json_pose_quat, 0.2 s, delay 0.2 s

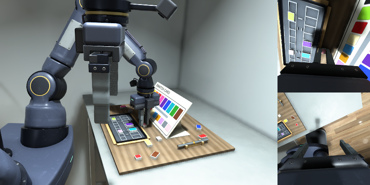R 340 -200 287, 0 0 -100, 0 -100 0, 110. L 425 232 33, 0 0 -100, 88 48 0, 15. Base. Camera 385 -518 406, 2 95 -31, 100 -1 4
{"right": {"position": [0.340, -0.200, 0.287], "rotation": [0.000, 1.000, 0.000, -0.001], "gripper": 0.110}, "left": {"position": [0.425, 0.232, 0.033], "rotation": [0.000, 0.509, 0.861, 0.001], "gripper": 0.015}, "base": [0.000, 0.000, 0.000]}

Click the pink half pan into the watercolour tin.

{"left": {"position": [0.413, 0.216, 0.065], "rotation": [0.000, 0.522, 0.853, 0.000], "gripper": 0.000}}
